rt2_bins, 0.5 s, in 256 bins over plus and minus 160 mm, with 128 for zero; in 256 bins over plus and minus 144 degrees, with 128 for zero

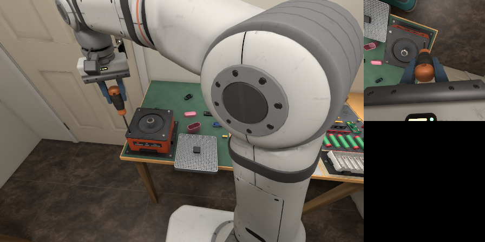R 347 404 267, 0 0 -100, -42 91 0, 31. Base. Head 8 48. Camera 1 161 580, 66 9 -74, 14 -99 0

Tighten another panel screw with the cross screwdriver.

0 127 125 128 128 128 74 205 128 128 128 128 128
